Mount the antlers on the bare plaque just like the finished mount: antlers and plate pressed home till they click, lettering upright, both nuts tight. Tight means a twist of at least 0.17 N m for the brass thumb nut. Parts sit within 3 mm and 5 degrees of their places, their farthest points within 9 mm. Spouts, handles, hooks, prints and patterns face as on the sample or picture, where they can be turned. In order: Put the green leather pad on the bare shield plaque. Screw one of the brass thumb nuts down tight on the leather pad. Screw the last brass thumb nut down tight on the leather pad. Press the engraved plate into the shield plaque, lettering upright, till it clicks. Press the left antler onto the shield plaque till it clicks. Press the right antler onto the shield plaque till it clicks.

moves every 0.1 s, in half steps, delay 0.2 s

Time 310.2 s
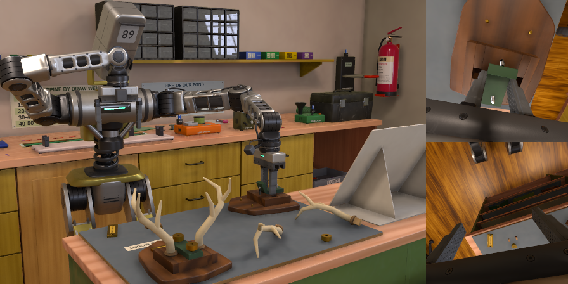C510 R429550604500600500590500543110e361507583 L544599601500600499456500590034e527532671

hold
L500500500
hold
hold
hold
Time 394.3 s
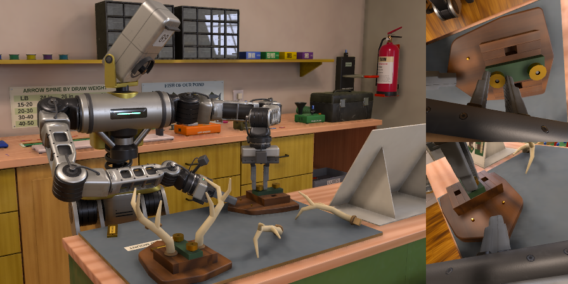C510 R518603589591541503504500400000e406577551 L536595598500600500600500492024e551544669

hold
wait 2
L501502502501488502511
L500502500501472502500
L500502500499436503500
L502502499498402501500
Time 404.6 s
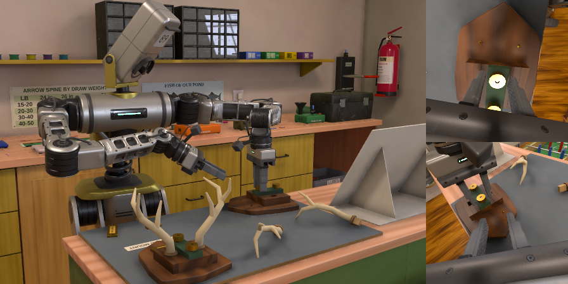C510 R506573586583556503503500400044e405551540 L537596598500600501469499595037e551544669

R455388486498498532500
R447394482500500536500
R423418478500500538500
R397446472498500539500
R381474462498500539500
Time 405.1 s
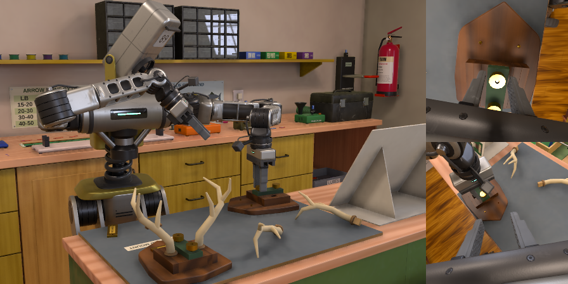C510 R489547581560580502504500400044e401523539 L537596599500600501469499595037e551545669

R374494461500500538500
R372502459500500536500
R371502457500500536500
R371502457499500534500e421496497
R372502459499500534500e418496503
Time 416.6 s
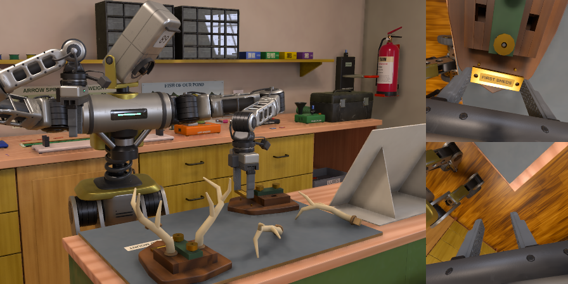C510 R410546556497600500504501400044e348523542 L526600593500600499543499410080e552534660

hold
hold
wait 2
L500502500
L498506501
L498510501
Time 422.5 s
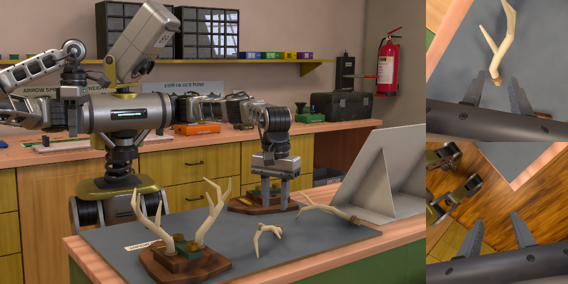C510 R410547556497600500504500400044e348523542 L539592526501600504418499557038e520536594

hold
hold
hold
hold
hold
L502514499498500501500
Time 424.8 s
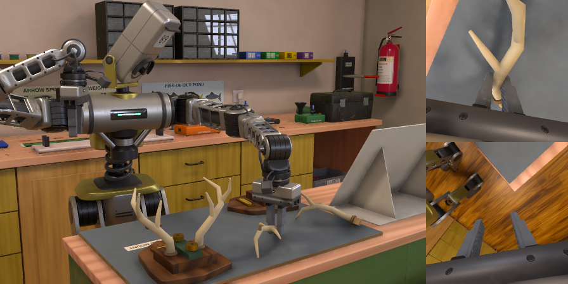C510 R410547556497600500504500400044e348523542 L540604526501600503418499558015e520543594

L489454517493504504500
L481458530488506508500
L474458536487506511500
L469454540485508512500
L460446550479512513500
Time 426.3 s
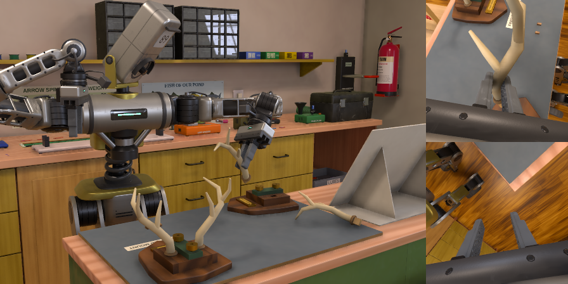C510 R410547556497600501504501400044e348523542 L520571578456567440441529576015e547539683

R500500500e500498500 L508496611451514512500e406516625
L530506600451512512500e417534590
L554522583453508510500
L573538558458506508500
L578546537468504507500
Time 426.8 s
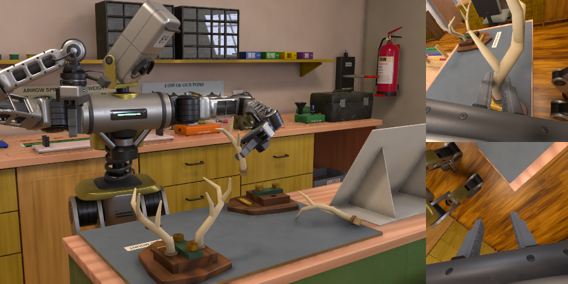C510 R410547557497600500504500400044e348523542 L524572604444534424444552565015e526545713

L553544520480502503500
L523538507492500501500
L507522502498500501500
hold
L500502500
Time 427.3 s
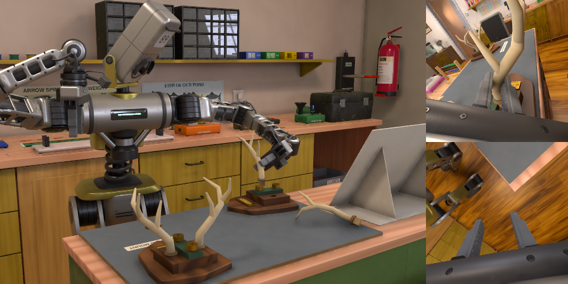C510 R410547556497600500504500400044e348523542 L537582612441514420443562553015e528550710

hold
hold
L499504498
L499508498
L501510497
L500512500
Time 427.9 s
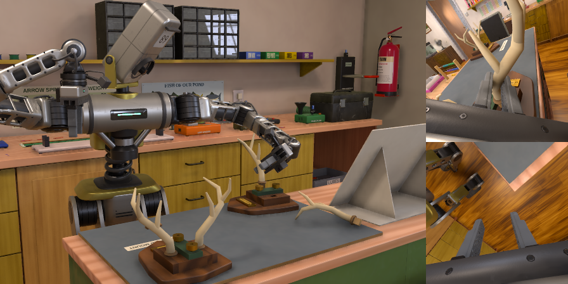C510 R410547556497600500504500400044e348523542 L537583611441515420443562554015e529550709

L500512500
L500510500
L500510500
L500512500
L500512500
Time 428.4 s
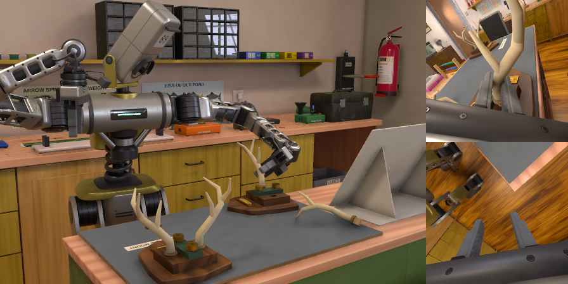C510 R410547556497600500504500400044e348523542 L537587611441515420443562554015e530550709

L500510500
L500510500
L500510500
L500514500
L500516500
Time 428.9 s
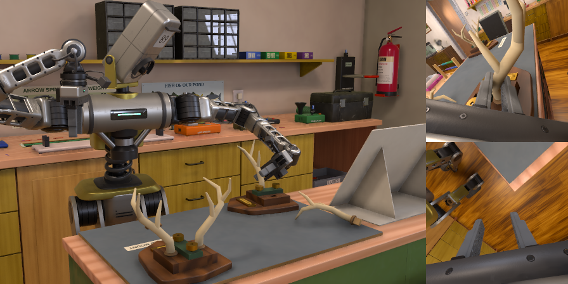C510 R409547557497600500504500400044e348523542 L537589611441514420443563553015e530550708

L500520500
L500524500
L500528500
L499532498
L499536498
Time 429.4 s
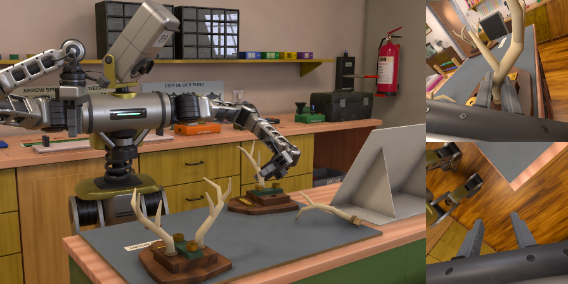C510 R409547557497600500504500400044e348523542 L537589611441513420443563553015e531550707

L502502499502500499500
hold
hold
hold
hold
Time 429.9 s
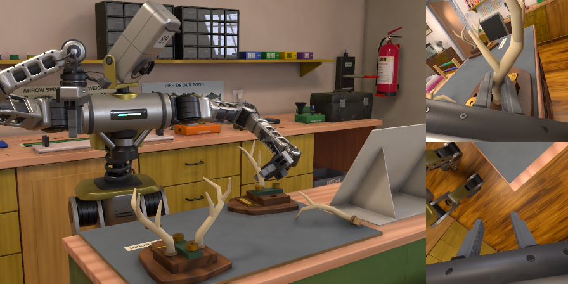C510 R409547556497600500504501400044e348523542 L537589611441513420442562553015e531551707

hold
L500500500503498497500
L500498500
L500498500
L500498500
hold
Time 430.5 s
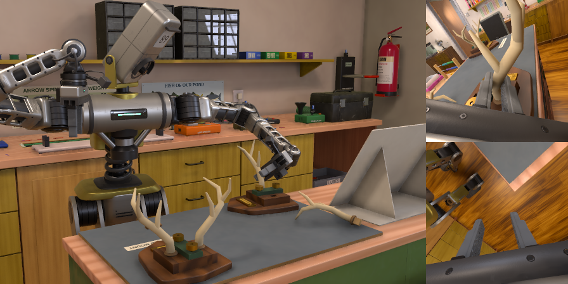C510 R410547556497600500504501400044e348523542 L537588611441514420442562553015e530550708

hold
L500502500
L500504500501500497515
hold
hold
hold
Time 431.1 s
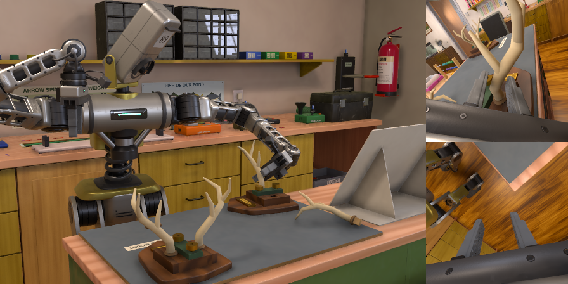C510 R410547556497600500504500400044e348523542 L537589611441514420443563553030e530550708

L501502502500500500500
hold
hold
hold
L512496515
L527490529501500497500
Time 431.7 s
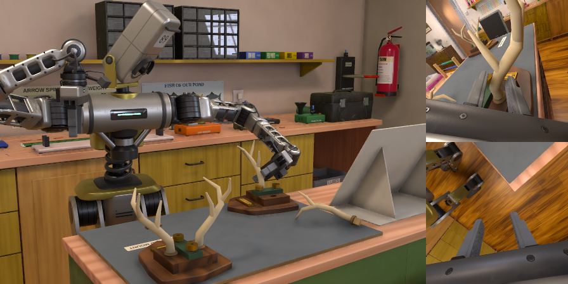C510 R410547556497600500504500400044e348523542 L537589611442514420443563553030e530550708

L544472512509496489500
L557454482518492477507
L565454448524490464500
L569466424528488459500
L571484412532488457500
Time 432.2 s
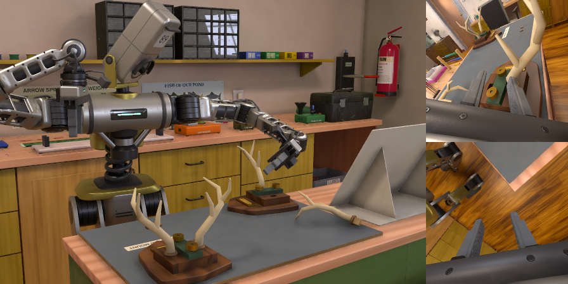C510 R410547556497600500504500400044e348523542 L551580607452537421453565560037e532546707

L575500411533490455500
L577508410533492455500
L579512410536492456500
L579520410536492456500
Re502500499 L576528413534494459500e536480376
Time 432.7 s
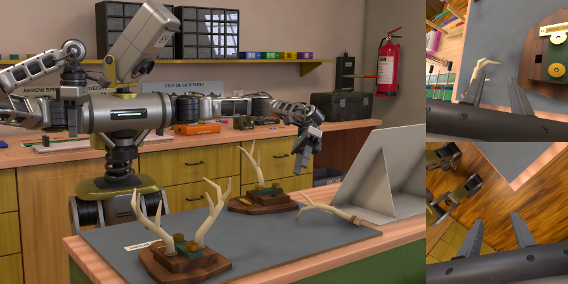C510 R410547556497600500504500400044e348523542 L572580583481575437474558577037e547540684

L570544419533496466500
L559556431526496472500
L535560454517498482500
L514546474
L505526490
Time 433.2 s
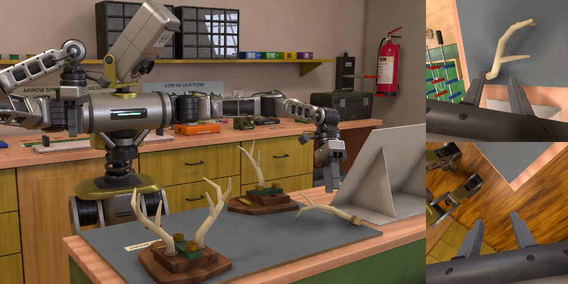C510 R410547556497600500504500400044e348523542 L586593565503589455485545588037e553537655

hold
hold
hold
hold
L501514496502500499500
L501526489
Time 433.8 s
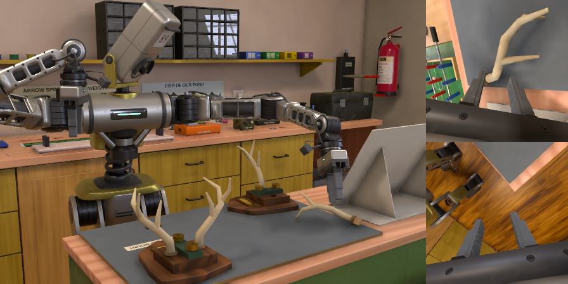C510 R410547556497600500504500400044e348523542 L587595564503589455485545588037e553538653

L501532485501500497500
L501532485
L500530487
L501522489
L502512493
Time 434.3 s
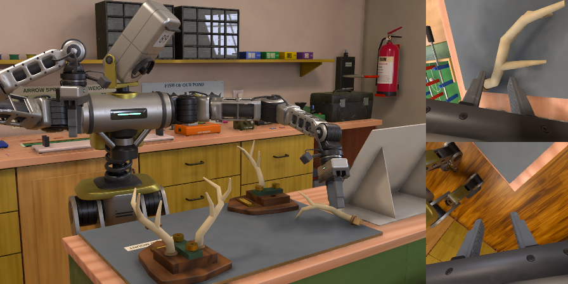C510 R410547556497600500504500400044e348523542 L587603561505590456486544589037e552540648

hold
hold
hold
L498500501500498500463
hold
L500500500500500500500
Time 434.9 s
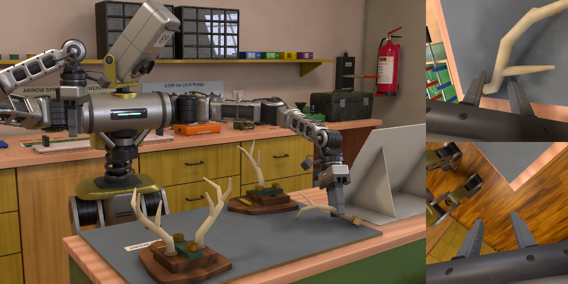C510 R410547556497600500504500400044e348523542 L587604560505590456485544589028e552541647

hold
hold
hold
L498480501499500504500
L493460504499496511500
L472454522500486530500
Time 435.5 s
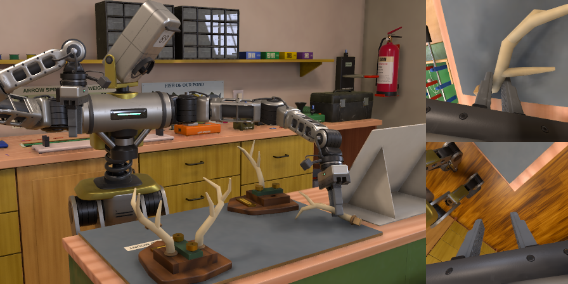C510 R410547556497600500504501400044e348523542 L587603560504590456484544589016e552541647

L447460537502478550500
L439468544506476561500
L439472544509474564500
L441474543514474567500
L442472541518476566500
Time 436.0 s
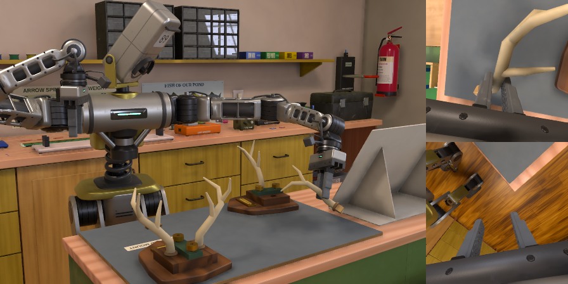C510 R410547556497600500504501400044e348523542 L574593569473586457451526583016e553539654

L444474540522478564500
L444474540526480563500e502500506
L445472544531484561500
L444470547535486560500
L442470547536490555500
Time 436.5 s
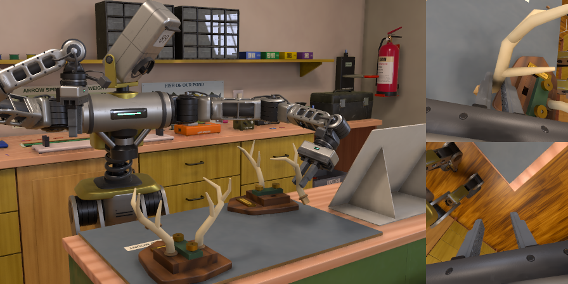C510 R410547556497600500504500400044e348523542 L557584582431564467436466569016e553540657

L445474544534494550500
L464494529524496534500
L484516514512498517500
L495516504
hold
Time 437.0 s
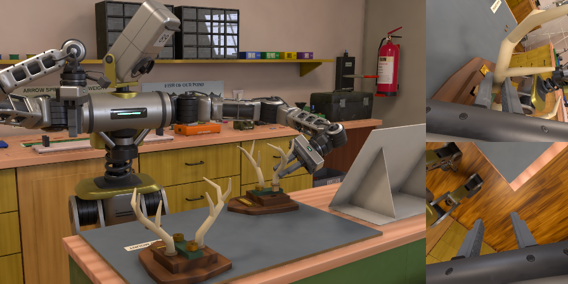C510 R410547556497600500504501400044e348523542 L547582590414545475449433554016e552542660

hold
L500500500500500500500
L500502500
L499506498
L499506498500502500500
L500506500
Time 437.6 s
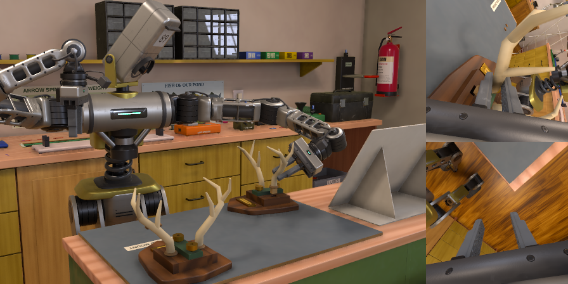C510 R410547556497600500504500400044e348523542 L547583590414545475450433554016e552543660

L500508500
L500512500
L500512500
L500512500
L500510500
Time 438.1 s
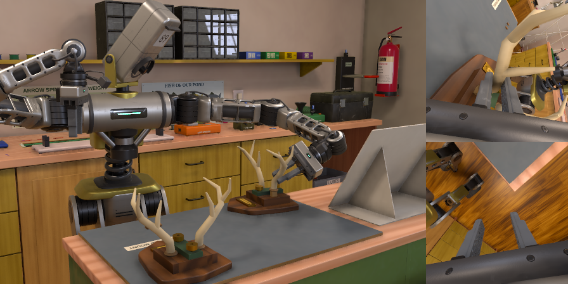C510 R410547556497600500504500400044e348523542 L547586590414545476450433555016e552543659

L500510500
L500510500
L500512500
L500512500
L500510500
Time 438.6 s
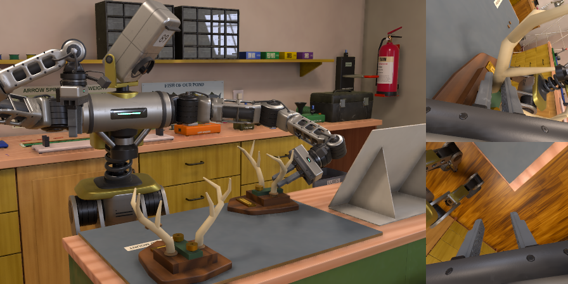C510 R410547556497600500504500400044e348523542 L547589590414545476450433555016e552544658

L500512500
L500516500
L500520500
L500524500
L500528500
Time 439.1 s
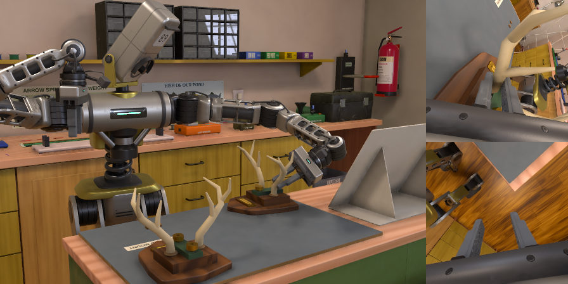C510 R409547557497600500504500400044e348523542 L547589590414545476450433554016e552545657

L500532500
L500536500
L504504499500500500500
L502504499
hold
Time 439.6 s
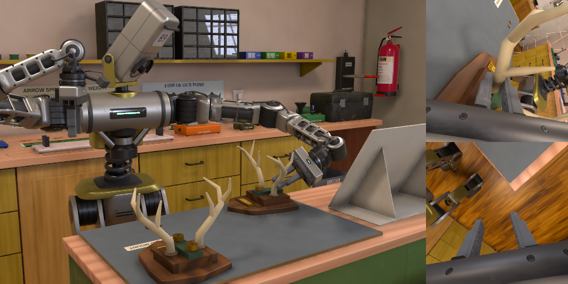C510 R409547557497600500504500400044e348523542 L547589589414544476450433555016e552545657

hold
hold
hold
L498500501
L498496501
L498494501502500499500
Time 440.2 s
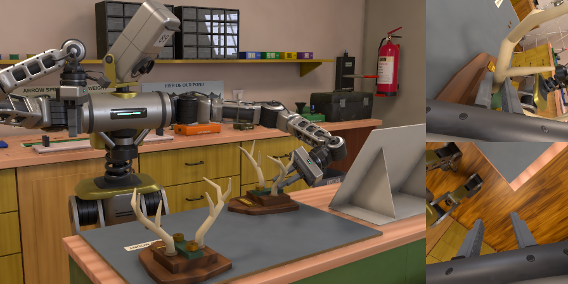C510 R410547556497600500504500400044e348523542 L547589589414544476450433555016e552545658

hold
hold
hold
L500498500
L500500500500500500515
hold
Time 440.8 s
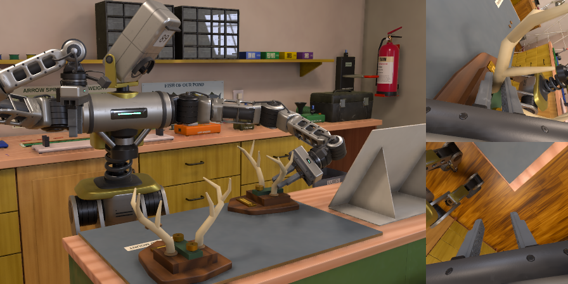C510 R410547556497600500504501400044e348523542 L547589589414545476450433555016e552545658

L501504502
hold
hold
hold
L516492505
